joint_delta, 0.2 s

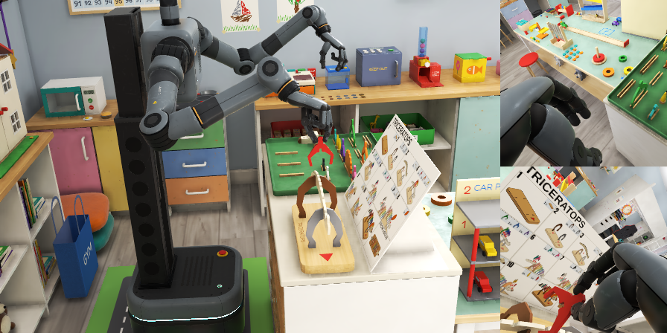R joints -11 60 21 120 33 -75 26, 498 -547 268, 11 -30 -95, 94 -28 20, 1, tips 16 33 123, 24 58 125, 6 45 63, -14 42 57. L joints 39 37 0 91 60 -97 7, 633 275 255, -22 -24 -95, -92 36 12, 42, tips 17 -17 124, 26 -76 125, 6 -76 124, -13 -40 66. Torso joints 635. Base. Camera 344 -1961 814, -2 92 -40, 100 0 -6

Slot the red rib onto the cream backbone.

R483478492475455518520499t502509498i499492496m500500500r500499501 L500500500500500500500499t500500500i501500500m500500500r500500500 B500500500
